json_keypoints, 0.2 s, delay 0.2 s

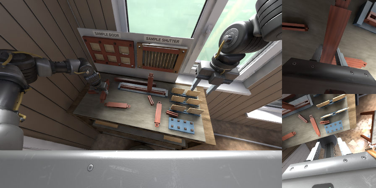R 377 -260 388, 0 0 -100, -28 -96 0, 56. L 581 303 88, 13 -3 -99, -11 -99 2, 39. Base. Head 0 54. Camera 122 0 708, 58 0 -81, 0 -100 0
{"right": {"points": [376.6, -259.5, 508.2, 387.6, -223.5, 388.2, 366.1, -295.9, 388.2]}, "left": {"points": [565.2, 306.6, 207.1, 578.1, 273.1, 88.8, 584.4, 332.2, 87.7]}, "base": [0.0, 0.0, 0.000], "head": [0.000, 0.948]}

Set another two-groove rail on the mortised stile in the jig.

{"right": {"points": [377.1, -259.5, 508.0, 388.0, -223.5, 388.0, 366.6, -295.9, 388.1]}, "left": {"points": [549.3, 257.5, 219.9, 599.9, 236.0, 112.8, 602.7, 255.8, 112.0]}, "head": [0.001, 0.948]}
